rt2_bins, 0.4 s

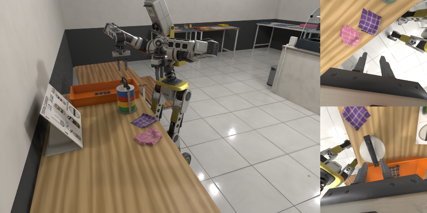R 407 -88 322, 0 0 -100, 89 -46 0, 36. L 381 223 327, -1 0 -100, -99 -17 1, 38. Base. Camera 1274 986 760, -67 -57 -48, -65 76 0

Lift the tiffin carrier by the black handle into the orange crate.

0 127 128 122 128 128 130 172 128 128 128 128 128 128 168 128 128 128
